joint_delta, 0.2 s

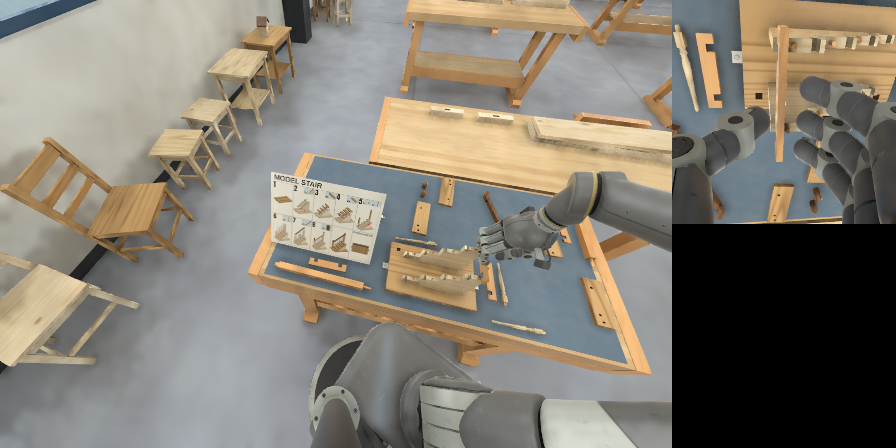R joints 58 36 71 116 -52 67 -103, 513 17 249, -4 9 -99, -41 90 10, 23, tips 0 -25 176, 30 22 178, 0 22 178, -30 22 178. Torso joints 873. Base. Camera -5 200 869, 42 33 -84, 62 -78 0

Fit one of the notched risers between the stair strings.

R490507489502495490510499t500500500i500500500m500500500r500499500 B500500500
